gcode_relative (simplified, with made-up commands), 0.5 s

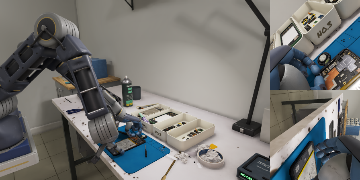R 559 -360 15, 57 5 -82, -4 100 3, 68, tips 13 -1 105, 18 81 105, 3 77 105, -10 75 102. L 678 -329 5, 5 -18 -98, -100 2 -5, 1, tips 14 -27 90, 16 -45 92, 5 -37 55, -9 -35 49. Camera 273 -933 418, 54 80 -27, 82 -57 -5

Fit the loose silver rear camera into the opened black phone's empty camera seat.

T1 G91 G1 X0.0 Y0.0 Z0.0 A0.0 B0.0 C0.0 S53.1
T2 G91 G1 X0.0 Y0.0 Z0.0 A0.0 B0.0 C0.0 S9.8
T2 M100 (thumb) 0.0 3.0 -0.2
T2 M100 (index) 0.2 -3.4 -0.1
